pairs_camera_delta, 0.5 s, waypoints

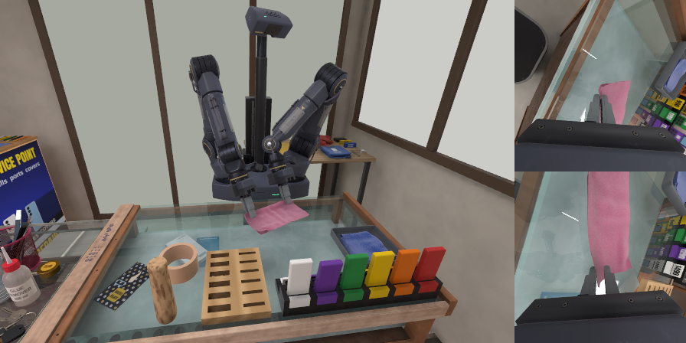R -21 147 821, 32 95 1, 50 -16 -85, 13. L 115 113 907, 26 96 -3, 50 -16 -85, 2. Base. Camera 1405, 2 -92 -40

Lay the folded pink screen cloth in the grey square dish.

R: position x=+0 y=+0 z=+0 rotation rx=-0.1 ry=+0.0 rz=-0.1 grip=+7 | L: position x=+0 y=+0 z=+0 rotation rx=-0.1 ry=+0.0 rz=-0.1 grip=+18 | base forward=+0 left=+0 turn_left=+0.0
